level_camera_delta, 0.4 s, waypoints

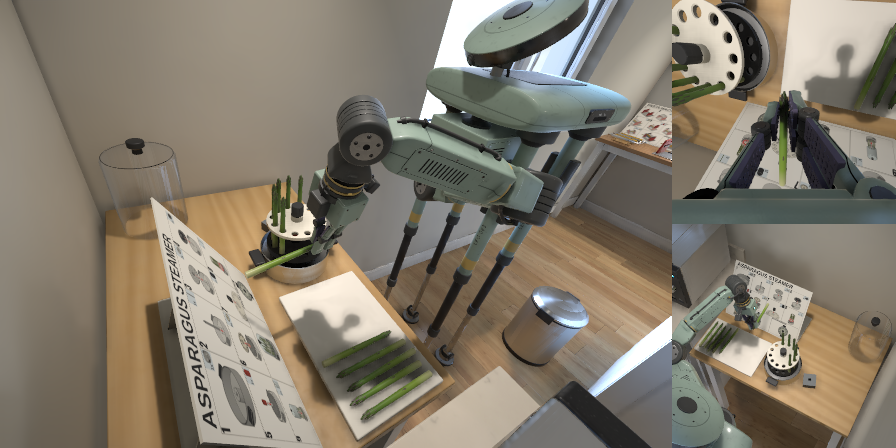R 16 368 448, -15 96 22, 60 27 -76, 10. Base. Camera 1423, 7 59 81, 99 -12 0

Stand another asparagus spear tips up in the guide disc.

R490472532538413489497 B500500500
